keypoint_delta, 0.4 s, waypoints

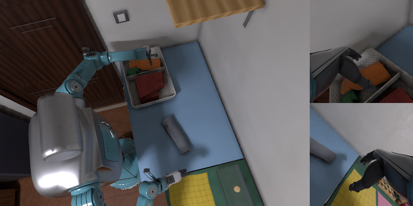R 43 1080 10, 26 96 9, 91 -27 31, 80, tips 15 -1 124, 21 94 126, 4 94 125. L -114 1104 795, 20 98 2, 13 -1 -99, 96, tips 15 11 123, 21 -104 125, 4 -104 125. Base. Camera 2044, -7 93 37, 100 7 0

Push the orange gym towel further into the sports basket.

R499500499500500499500501499t500500500i500500500m500500500 L499503507503501503498500502t500500500i500500500m500500500 B500500500
